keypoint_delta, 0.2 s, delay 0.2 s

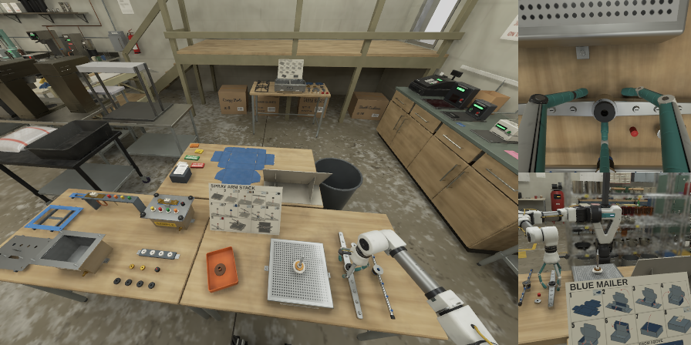R 442 964 308, 0 100 -1, 61 1 79, 76, tips 0 -44 199, 38 22 199, -38 22 199. Base. Camera 981, 0 68 73, 100 1 0

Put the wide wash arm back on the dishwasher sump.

R500501500505500506495500494t500505500i496498500m504497500 B500500500
